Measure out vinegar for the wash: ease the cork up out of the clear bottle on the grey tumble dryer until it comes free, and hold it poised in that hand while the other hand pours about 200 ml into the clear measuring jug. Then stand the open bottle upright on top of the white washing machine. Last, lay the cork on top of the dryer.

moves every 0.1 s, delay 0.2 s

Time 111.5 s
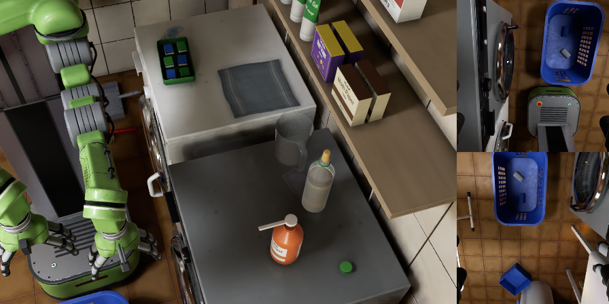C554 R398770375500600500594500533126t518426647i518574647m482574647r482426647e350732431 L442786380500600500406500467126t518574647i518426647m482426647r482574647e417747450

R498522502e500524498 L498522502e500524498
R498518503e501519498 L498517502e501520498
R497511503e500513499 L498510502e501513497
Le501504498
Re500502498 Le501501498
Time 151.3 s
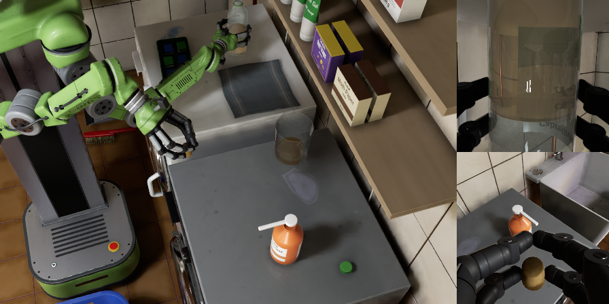C554 R478757442572558462454500411000t518494646i518507646m482517647r482482647e369766476 L511834640542521588410500543068t519542646i518458647m482459647r482541647e422838542

Lt500502500i500499500m500499500r500501500
Lt500508500i500493500m500492500r500508500
Lt499511500i500489500m500488500r500513500
Lt500507500i500492500m500491500r500510500
Lt500502500i500497500m500496500r500504500
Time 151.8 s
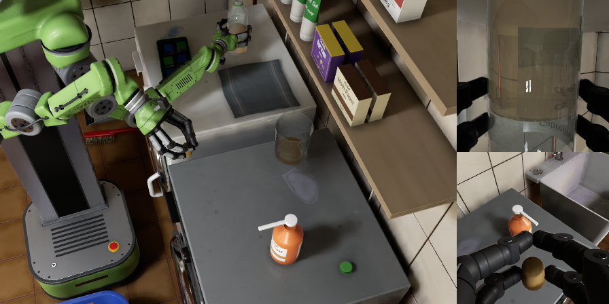C554 R478757442572558462454500411000t518494646i518507646m482517647r482482647e369766476 L511834640542521588410500543081t519549646i518452647m482453647r482547647e422838542

hold
hold
R498501501 L498499499t500504501i500496500m500496500r500504500
R499505502 L497499497t500506501i500494500m500494500r500505500
R501515504 L494497491t500505500m500495500
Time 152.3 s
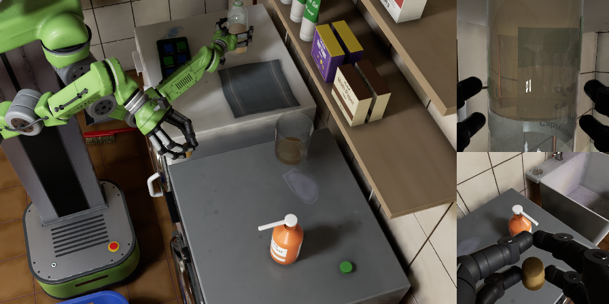C554 R478757442572558462454500411000t518494646i518507646m482517647r482482647e369766476 L511834640542521588410500543091t519553646i518446647m482446647r482554647e422838542

R503529507 L490495483
R505541509 L486493475
R506549510 L484490471
R506552510 L484487469
R506552511 L483484469
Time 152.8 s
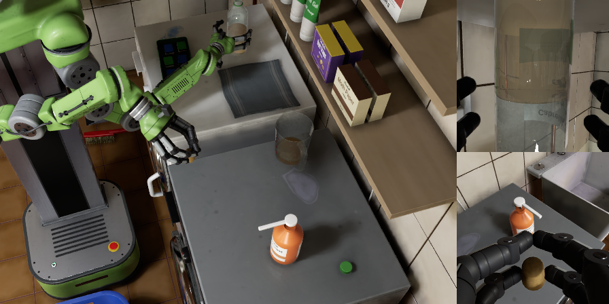C554 R479768445572558462454500411000t518494646i518507646m482517647r482482647e369773478 L508833633542521588410500543102t519559647i518441647m482441647r482558647e418840538

R506551512 L484483470
R506552512 L485483472
R506551512 L488487479
R507552512 L492491487
R507551512 L496495494
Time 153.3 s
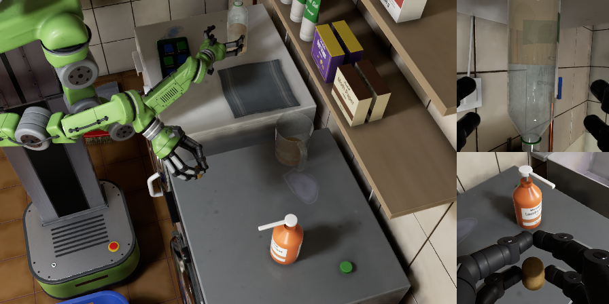C554 R483795450572558462454500411000t518494646i518507646m482517647r482482647e367790481 L500825617542521588410500543102t519559647i518441647m482441647r482558647e410843531

R507552511
R506551511
R505548511
R504545510
R504542508
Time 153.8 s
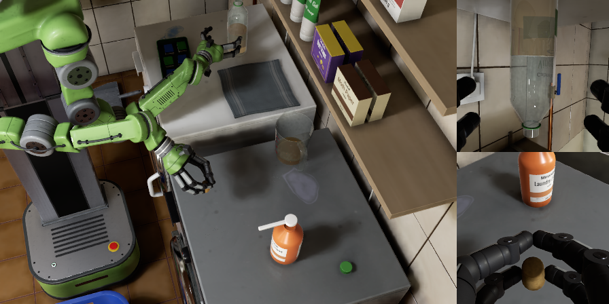C554 R488825456572558462453500411000t518494646i518507646m482517647r482482647e366803485 L499823613542521588410500543102t519559647i518441647m482441647r482558647e409843529

R503538506
R502534505
R500530503
R499524501
R498518500
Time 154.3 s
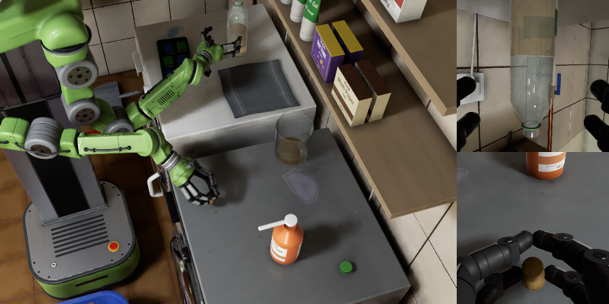C554 R490846460572558462453500411000t518494646i518507646m482517647r482482647e367807486 L499823613542521588410500543102t519559647i518441647m482441647r482558647e409843529

R498512500
R499507500
R499502500
hold
hold
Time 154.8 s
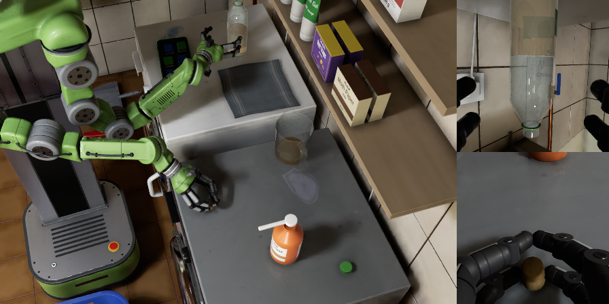C554 R490853460572558462454500411000t518494646i518507646m482517646r482482647e368808486 L499823613542521588410500543102t519559647i518441647m482441647r482558647e409843529

hold
hold
L500500500
hold
hold
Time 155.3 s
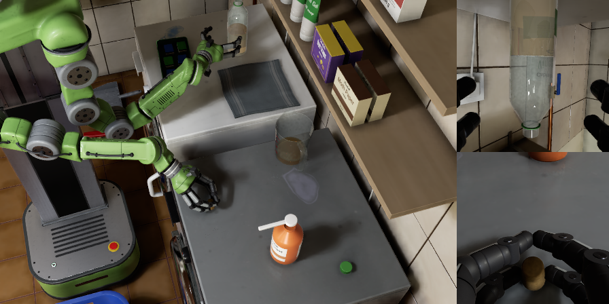C554 R490853460573557462454500411000t518494646i518507646m482517646r482482647e368808486 L499823613542521588410500543102t519559647i518441647m482441647r482558647e409843529

L499500500
hold
hold
L499499500
hold
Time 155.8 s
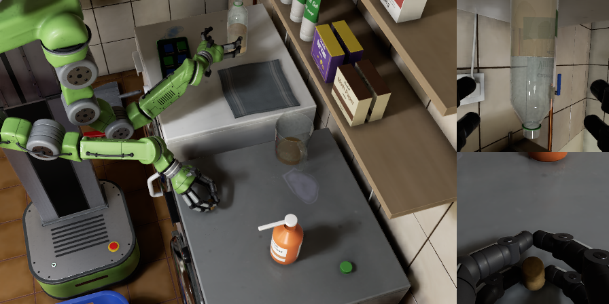C554 R490853460573557462454500411000t518494646i518507646m482517646r482482647e368808486 L499823613542521588410500543102t519559647i518441647m482441647r482558647e409843529

hold
hold
Rt500499500i500499499m500497499r500504499
Rt500490501i500509501m500502500r500498500
Rt500480501i500519501m500507500r500493500
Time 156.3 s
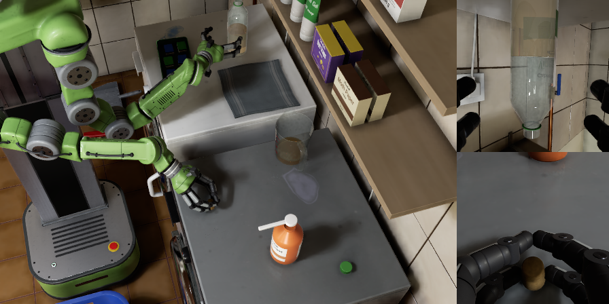C554 R490853460573558462454500411000t518494646i518507646m482517646r482482647e368808486 L499823613542521588410500543102t519559647i518441647m482441647r482558647e409843529

Rt500480500i500520501m500508500r500492500
R499499501t500488500
hold
Ri500502500
Rm500501500r500498500
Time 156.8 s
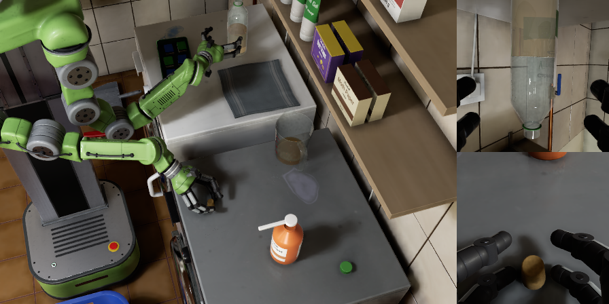C554 R490854460572558462454500411037t518473647i518526647m482525647r482475647e368808486 L499823613542521588410500543102t519559647i518441647m482441647r482558647e409843529

R497498500t500495500i500505500m500506500r500494500
R496496501
R492492503
R487486507t500499500
R482479509
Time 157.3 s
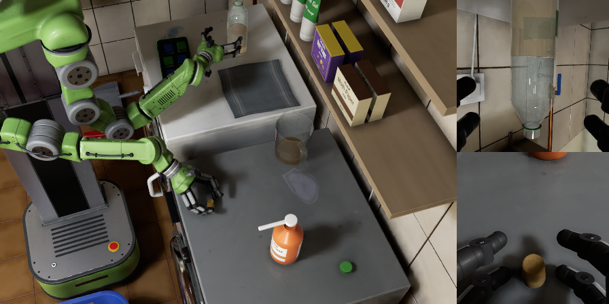C554 R489853460572558462454500411047t518468647i518531647m482531647r482469647e366809487 L499823613542521588410500543102t519559647i518441647m482441647r482558647e409843529

R479470511
R478463512
R477459512
R481465510
R487477506
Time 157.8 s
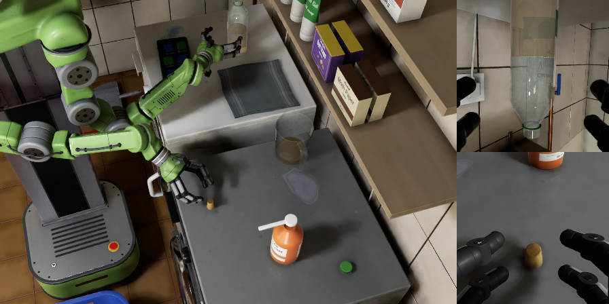C554 R481842465573558462454500411049t518468647i518532647m482532647r482468647e358813489 L499823613542521588410500543102t519559647i518441647m482441647r482558647e409843529

R493489503
hold
hold
hold
hold
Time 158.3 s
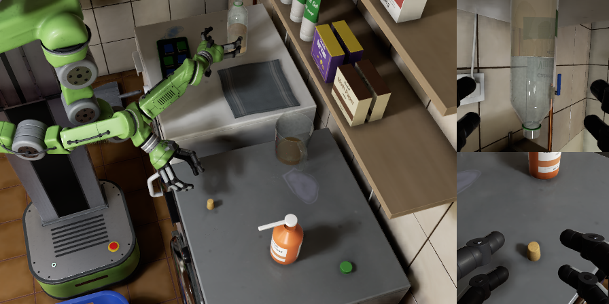C554 R475831467572558462454500411049t518468647i518532647m482532647r482468647e355813490 L499823613542521588410500543102t519559647i518441647m482441647r482558647e409843529

R499499500
R500499499
hold
R500500499
hold
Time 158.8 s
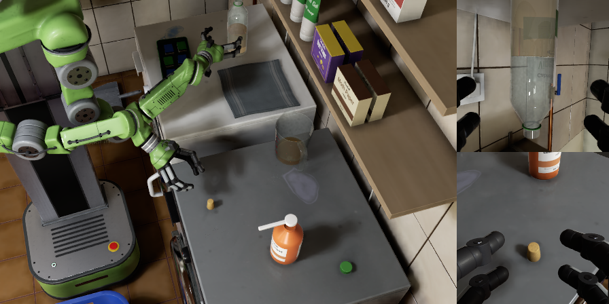C554 R475831467572558462454500411049t518468647i518532647m482532647r482468647e355813490 L499823613542521588410500543102t519559647i518441647m482441647r482558647e409843529

hold
hold
hold
hold
hold
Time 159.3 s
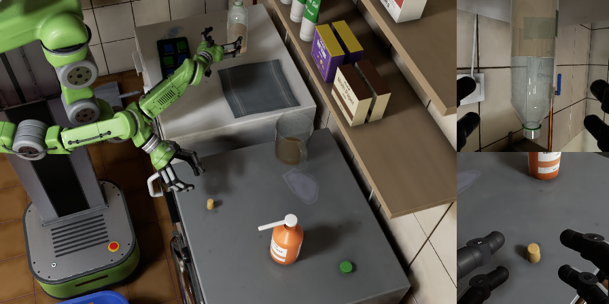C554 R476831467572558462454500411049t518468647i518532647m482532647r482468647e355813490 L499823613542521588410500543102t519559647i518441647m482441647r482558647e409843529

hold
hold
hold
hold
hold
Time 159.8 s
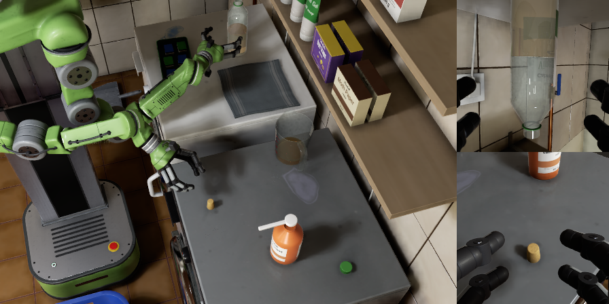C554 R476832467572558462454500411049t518468647i518532647m482532647r482468647e355813490 L499823613542521588410500543102t519559647i518441647m482441647r482558647e409843529

hold
hold
hold
hold
hold
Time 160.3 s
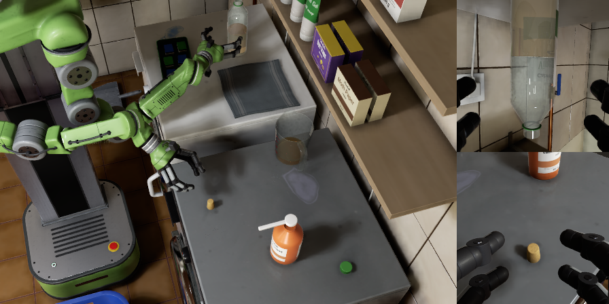C554 R476832467572558462454500411049t518468647i518532647m482532647r482468647e355813490 L499823613542521588410500543102t519559647i518441647m482441647r482558647e409843529

done
